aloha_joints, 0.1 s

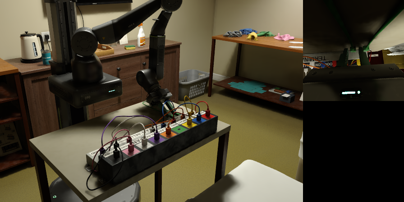R joints -59 72 110 60 -56 2, 413 215 17, 82 -3 -57, 3 100 0, 28. Torso joints 544. Base. Camera 1253 -632 566, -70 61 -38, 66 75 0
[-1.031, 1.265, 1.914, 1.040, -0.981, 0.039, 0.25, 0.544, 0.000, 0.000, 0.000]

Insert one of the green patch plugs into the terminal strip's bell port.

[-1.030, 1.266, 1.914, 1.040, -0.982, 0.039, 0.00, 0.544, 0.000, 0.000, 0.000]
